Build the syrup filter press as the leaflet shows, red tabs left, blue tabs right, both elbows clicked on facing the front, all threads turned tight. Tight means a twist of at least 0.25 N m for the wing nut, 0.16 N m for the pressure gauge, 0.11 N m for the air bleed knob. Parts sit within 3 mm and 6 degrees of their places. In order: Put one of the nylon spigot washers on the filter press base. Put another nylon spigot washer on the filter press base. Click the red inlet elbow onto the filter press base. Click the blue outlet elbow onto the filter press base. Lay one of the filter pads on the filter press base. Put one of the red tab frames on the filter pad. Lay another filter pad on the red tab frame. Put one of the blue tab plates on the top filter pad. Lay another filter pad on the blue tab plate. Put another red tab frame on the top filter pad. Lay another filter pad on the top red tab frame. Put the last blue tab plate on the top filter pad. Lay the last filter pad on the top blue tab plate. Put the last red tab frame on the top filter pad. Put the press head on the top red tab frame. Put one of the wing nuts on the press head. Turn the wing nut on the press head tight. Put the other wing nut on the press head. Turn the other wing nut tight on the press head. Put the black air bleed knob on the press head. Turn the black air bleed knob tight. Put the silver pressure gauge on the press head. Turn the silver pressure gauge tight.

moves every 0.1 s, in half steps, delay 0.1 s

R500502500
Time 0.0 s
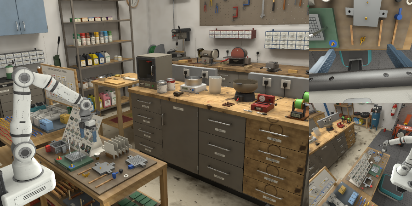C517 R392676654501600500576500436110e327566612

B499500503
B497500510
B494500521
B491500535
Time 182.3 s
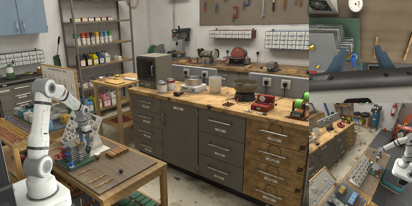C517 R379694677499600501584501445060e355581606

R485502476498444499500
R468502489498444499500
R461502506500446500500
R461502526500446500500
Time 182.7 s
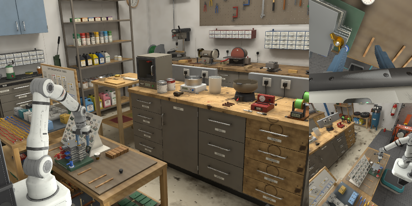C517 R374694675500600501598500482059e353580604

R464504541499446502500
R476504555500446500500
R492504561502446501500
R508502559502446501500
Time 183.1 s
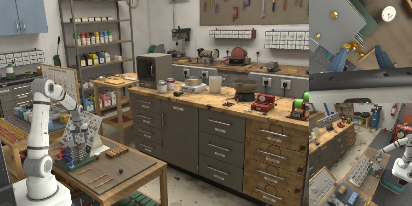C517 R369694685500600500598500521060e352583611

R523502550500446500500
R533502532500446500500
R538502516500446500500
R534502495502446501500
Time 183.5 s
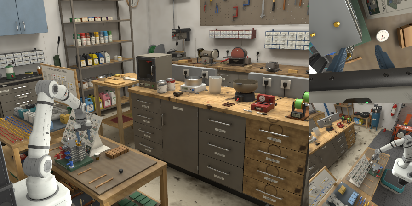C517 R375694692500600500582500557060e355586617

R520502480502446501500
R501502468501446498500
R484502465501446498500
R463502470500446500500
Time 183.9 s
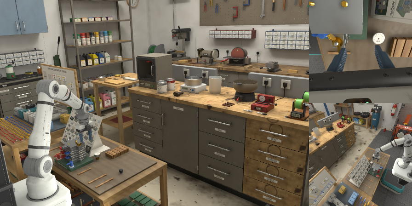C517 R376695687500600501555499584059e355584613

R451502478497446500500
R442502494497446500500
R440504510500446500500
R447504528500446500500
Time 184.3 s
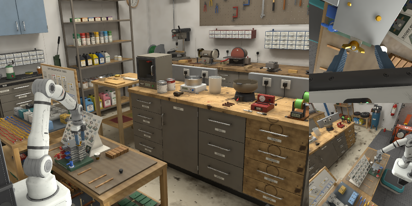C517 R367695685500600500523500597060e352583611

R458502539500446500500
R478502543499446502500
R494502541500448503500
R514502531502448501500
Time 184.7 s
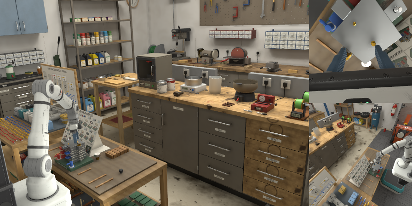C517 R359695692501600499484501599060e349585616

R526502515502446501500
R529502494500446500500
R527502478500446500500
R516502459501446498500
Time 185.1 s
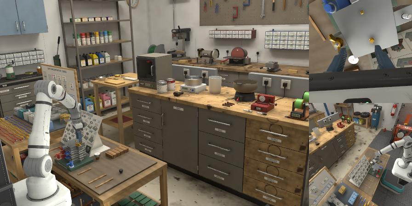C517 R364695694500600499448501586059e351586619

R505502446501444498500
R486502442500444500500
R480504450500450500500
R497510470500470500500
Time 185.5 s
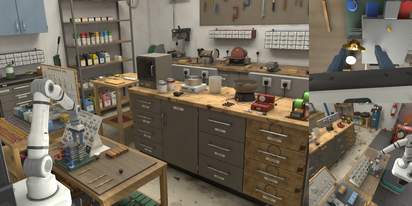C517 R363695683501600501417501556060e350582609

R522514491
R523512502
hold
hold
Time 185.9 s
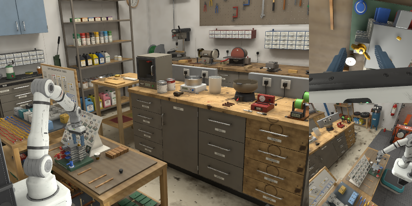C517 R366697682501600500414500552060e351582610

hold
hold
R500502500500500500468
R498502499
R497502500500502500500
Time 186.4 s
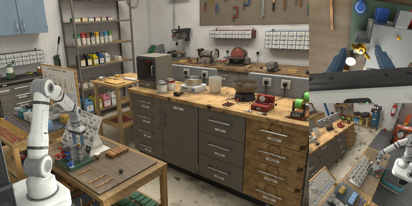C517 R366697682501600500414501552059e351582610

R497502500500506500500
R500502500500514500500
R501502498500548500500
R500502500500586500500
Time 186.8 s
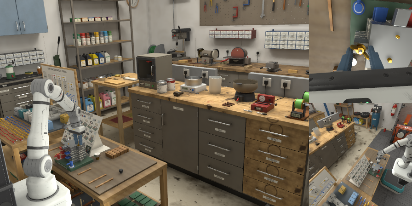C517 R366697682501600500423500564028e351582610

R500502500500608500500
R500502500500612500500
R500502500500612500500
R500502500500604500500
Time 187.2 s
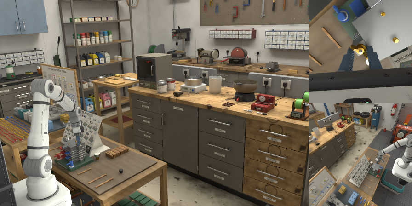C517 R366697682501600500481500598028e351582610

R500502500500568500500
hold
hold
hold
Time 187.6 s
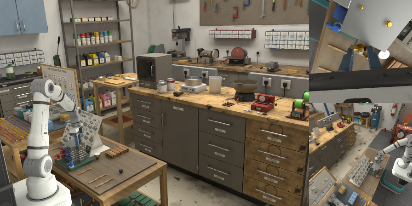C517 R366697682500600500521500598028e351582610

R500502500500522500500
R500502500500542500500
R500502500500552500500
R500502500500552500500
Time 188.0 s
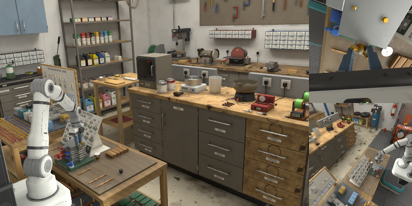C517 R366697682500600500538500592028e351582610

R500502500500554500500
R500502500500554500500
R500502500500552500500
R500502500500552500500
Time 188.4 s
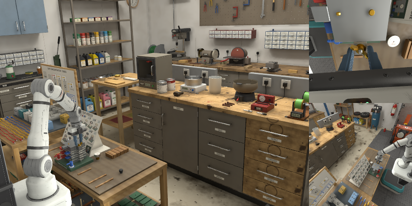C517 R366697682500600500572500569028e351582610

R500502500500554500500
R500502500500554500500
R500502500500554500500
R500502500500554500500
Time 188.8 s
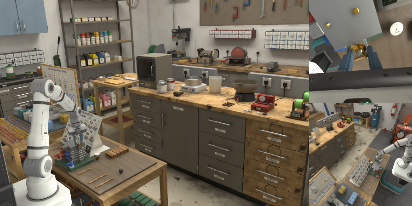C517 R366697682500600500591500542028e351582610

R500502500500554500500
R500502500500554500500
R500502500500554500500
R500502500500552500500
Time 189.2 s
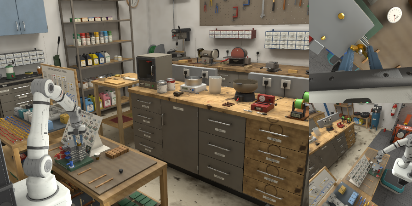C517 R366697682500600501600500507029e351582610

R500502500500540500500
R500502500500528500500
R500502500500522500500
R500502500500522500500
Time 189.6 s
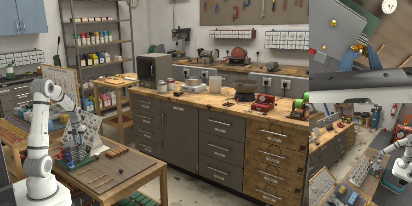C517 R366697682500600501598500481029e351582610

R500502500500520500500
R500502500500520500500
R500502500500522500500
R500502500500522500500
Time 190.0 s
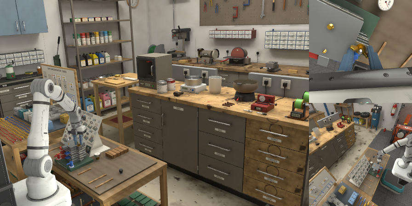C517 R366697682500600501595500469029e351582610

R500502500500522500500
R500502500500522500500
R500502500500522500500
R500502500500520500500
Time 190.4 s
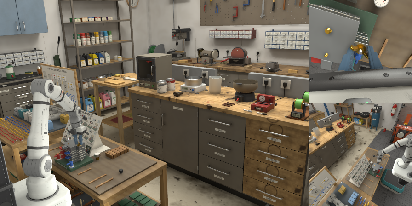C517 R366697682500600501591500458029e351582610

R500502500500520500500
R500502500500522500500
R500502500500522500500
R500502500500522500500
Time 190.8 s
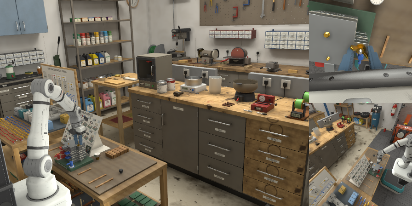C517 R366697682500600501585500447029e351582610

R500502500500522500500
R500502500500522500500
R500502500500522500500
R500502500500522500500
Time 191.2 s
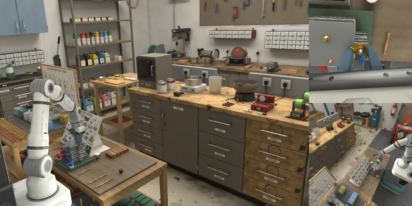C517 R366697682500600501578501438029e351582610

R500502500500524500500
R500502500500524500500
R500502500500522500500
R500502500500522500500
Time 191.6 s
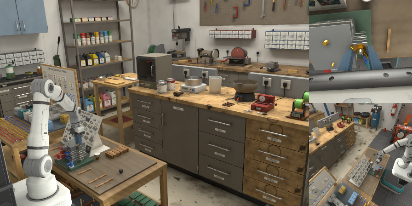C517 R366697682500600501570501428029e351582610

R500502500500522500500
R500502500500524500500
R500502500500524500500
R500502500500522500500
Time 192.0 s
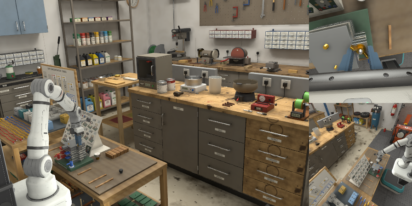C517 R366697682500600501560501420030e351582610

R500502500500522500500
R500502500500524500500
R500502500500524500500
R500502500500522500500
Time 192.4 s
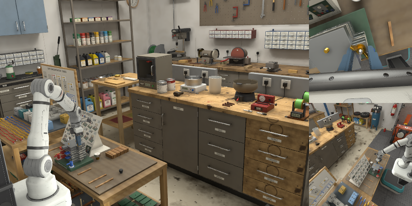C517 R366697682500600501550501413030e351582610

R500502500500522500500
R500502500500524500500
R500502500500524500500
R500502500500496500500
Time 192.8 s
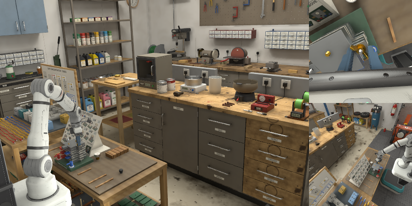C517 R366697682500600501539501408030e351582610

R500502500500488500500
hold
hold
hold
hold
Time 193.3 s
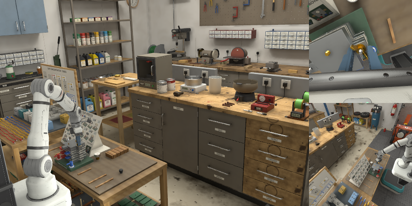C517 R366697682500600501544501410028e351582610

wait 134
R500502500500500500532
hold
hold
hold
hold
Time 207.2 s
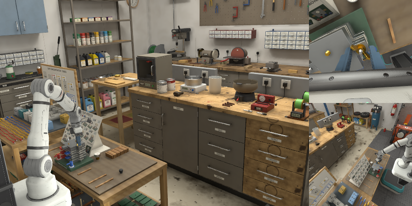C517 R366697682500600501544501410046e351582610

hold
hold
hold
R500500500
R500482500
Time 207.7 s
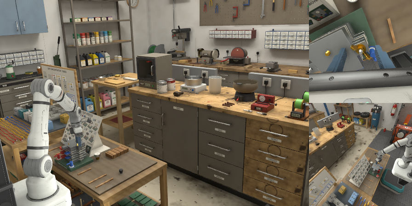C517 R366697682500600501544501410060e351582610

R501458498
R516446485502504497500
R537446468505506494500
R560454450506508492500
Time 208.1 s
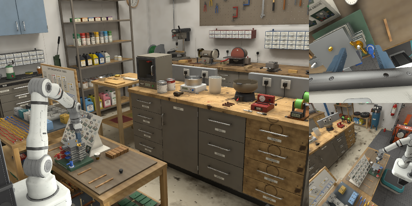C517 R369687679502600503542502409060e350579601

R576462435506508489500
R584468428506510489500
R586468425505510486500
R586468425504510485500
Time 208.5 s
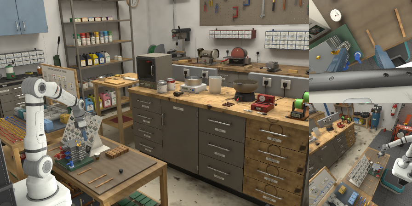C517 R386679665510599507536503407060e349576586

R586468425504510485500
R588470426502510487500
R588470426501510486500
R576474435500510487500
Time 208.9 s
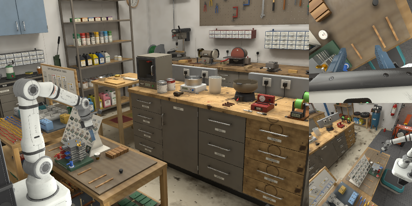C517 R401673651518598508531502405060e346575577

R558480449498508489500
R536488469
hold
hold
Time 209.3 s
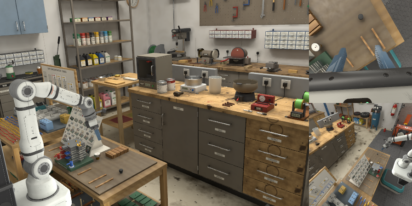C517 R412668642525597507527500404060e343575573

R500504500
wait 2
B500500499
B499500495
B496500489
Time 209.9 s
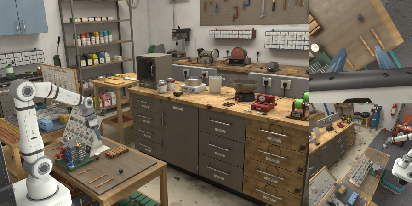C517 R412669641525597507527500404060e343575573

B494500480
B492500470
B490500461
B488500452
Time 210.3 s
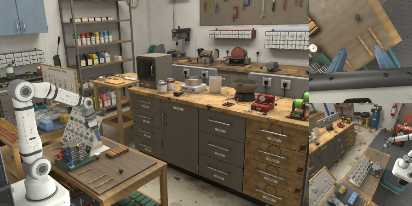C517 R412669638525597506524500403060e341575571

R500500497 B486500443
B484500435
R501502498 B482501426
B481501419
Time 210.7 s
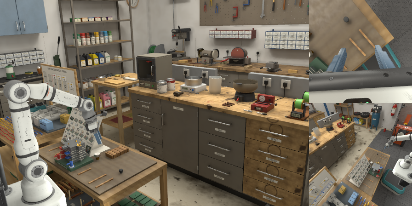C517 R416668624526597503512500401060e336575565

R501502498500502500500 B479501410
B477502403
B476502395
B476501390
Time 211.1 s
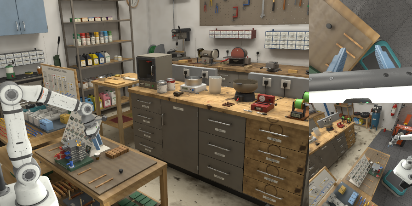C517 R418669606526597499497500400060e332575560

B475503384
B472504379
B474502379
R506506495 B472504374
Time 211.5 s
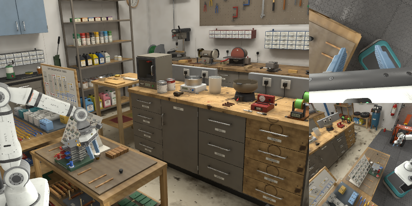C517 R416668576525597493472500404060e321575552

B468507372
B471501381
B471502377
B469506375
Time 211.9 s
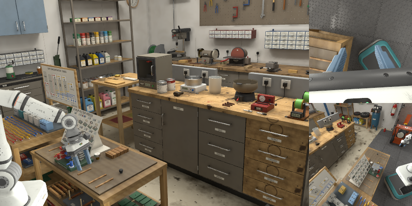C517 R410668549522597487451500413060e312575549

B473501382
B474501380
B472507384
B475502390
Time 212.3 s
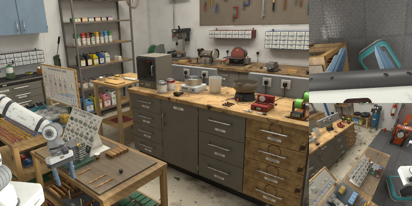C517 R394669520517597482429500429060e300575548

B474502390
R502504497 B471507395
B474502405
B477500406
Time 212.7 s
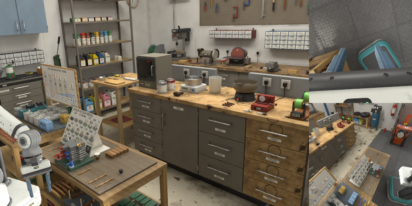C517 R374668503513597478414500448060e289575549

B477503408
B481501412
B484501415
R501506496 B483504424
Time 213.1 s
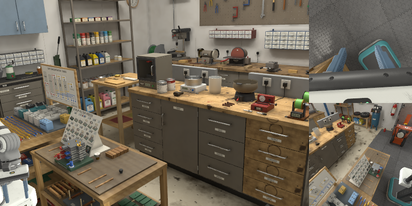C517 R352669487508597476405500467060e278575552

B485503434
R501502498 B488501442
B488503448
B491502455
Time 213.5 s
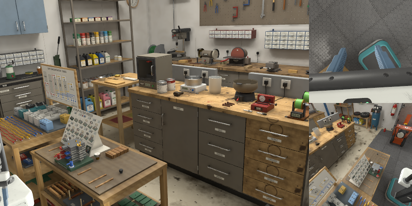C517 R339669481505597475402500479060e274575554

B494502464
B496502473
B498502482
R502502501 B501502489
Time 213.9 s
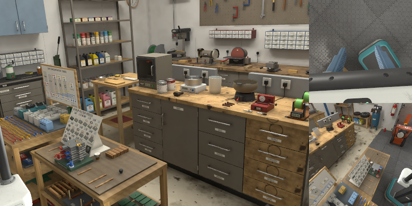C517 R330668479503597474401500487060e271575556

R502502501500498500500 B503502494
B506502498
R500502500 B508502501
B511502505
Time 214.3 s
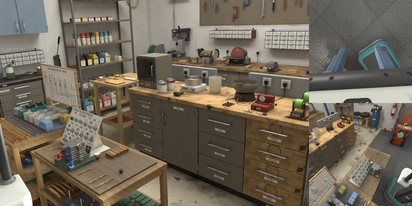C517 R331668477503597474401500487060e272575554

B514503510
B517503515
B519503517
B522503519
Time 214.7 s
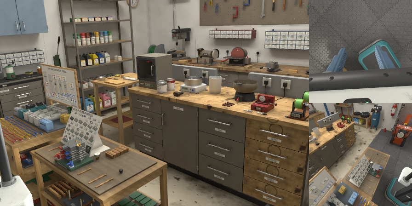C517 R337668474504597475401500484060e277575550

B524503519
B527503519
B529503519
B531503521
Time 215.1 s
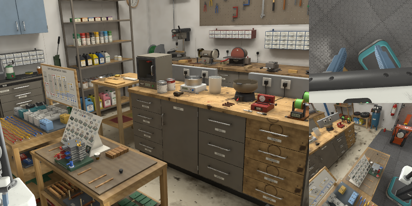C517 R347668471505597475402500479060e282575544

B533503523
B535503525
B538503528
B540503531
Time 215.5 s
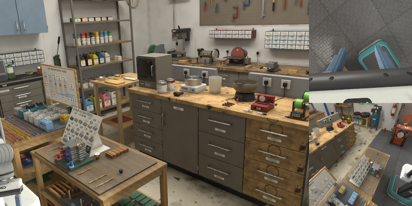C517 R364668466507597475404500472060e296575532

B542503533
B544503534
B546504536
R502504501 B547504538
